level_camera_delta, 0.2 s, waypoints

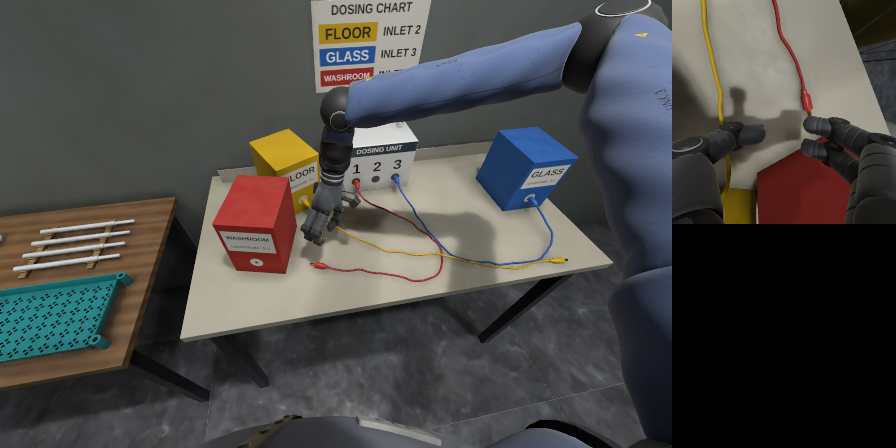R -36 609 499, -14 97 -21, -52 -25 -82, 43, tips 0 -33 159, 15 32 160, -15 32 160. Base. Head 0 48. Camera 687, 0 75 66, 100 0 0

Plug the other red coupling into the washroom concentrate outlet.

R504519450519475493500t500500500i500501499 B500500501 E500500
